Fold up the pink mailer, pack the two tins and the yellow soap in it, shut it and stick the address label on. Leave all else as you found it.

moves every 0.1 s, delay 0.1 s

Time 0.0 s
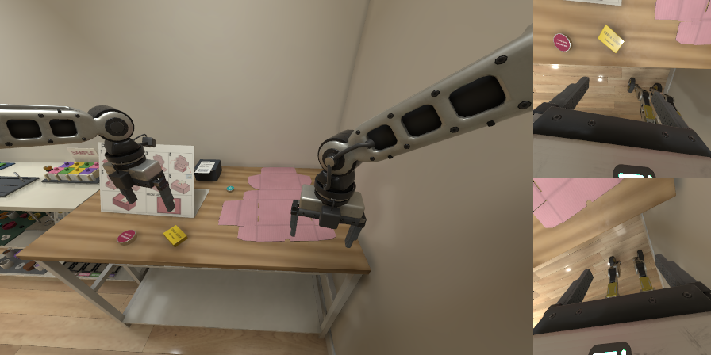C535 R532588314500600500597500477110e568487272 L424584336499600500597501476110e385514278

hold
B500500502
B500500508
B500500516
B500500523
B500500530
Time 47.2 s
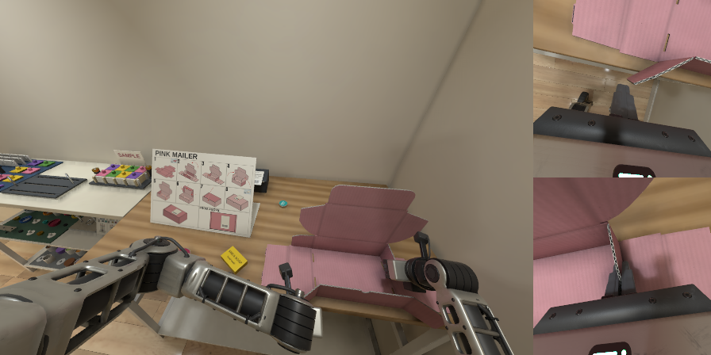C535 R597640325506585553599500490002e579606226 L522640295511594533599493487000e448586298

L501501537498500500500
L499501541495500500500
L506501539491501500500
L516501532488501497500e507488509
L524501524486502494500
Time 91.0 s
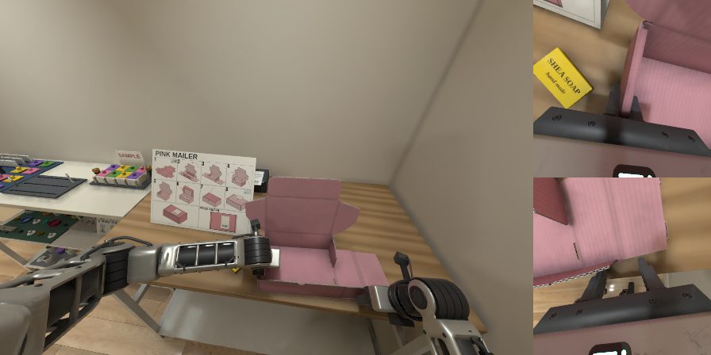C535 R573640306495595530599508493055e572608221 L497642332502590543600501493009e425585295

R481496536492500500500
R470496527491499501500
R463497516491499501500
R463499503491499500500
R467500492492500501500
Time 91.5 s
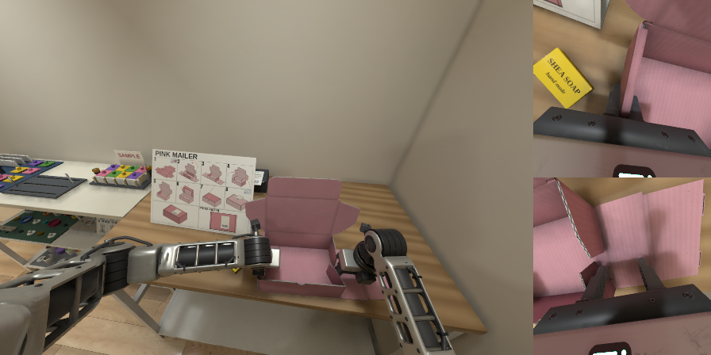C535 R557638317494599514600507494055e565606241 L497642332502590543600501493009e426585295

R475501485494500501500
R482502483496500500500
R490502489498500500500
hold
hold
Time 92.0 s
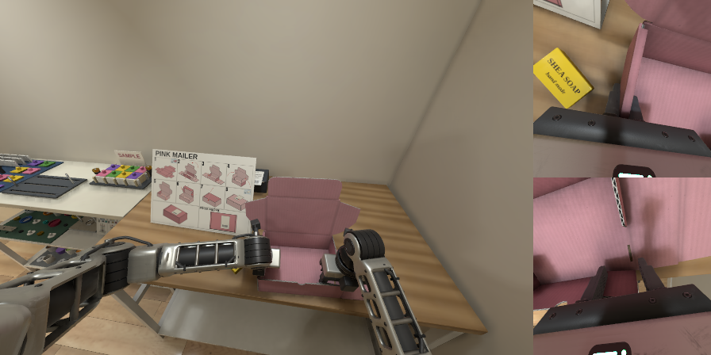C535 R549638311494599508599507493055e561607239 L497642332503590543600501493009e426585295

hold
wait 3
R503501503
R516501515503500500500
R532500526506500500500
R543499523506500500500
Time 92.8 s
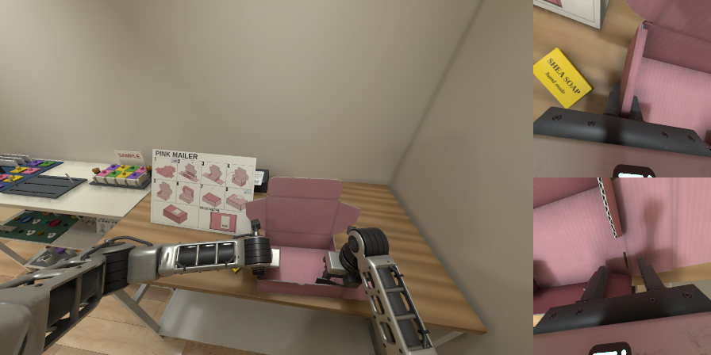C535 R556638316493599512599507493055e564606242 L497642332503590543600501493009e426585295

R548498514504500500500
R549497510500500500500
R548497510496500500500
R548502508494500500500
R545506504495500500500
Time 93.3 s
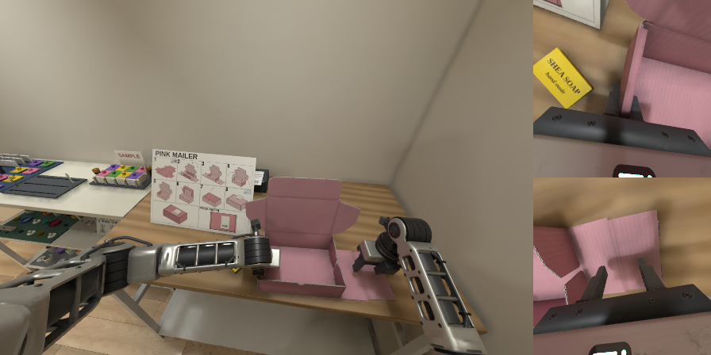C535 R582637322493599510599508493055e578600248 L497642332503590543600501493009e426585295

R528505502497500500500
R509502501
hold
hold
hold
hold
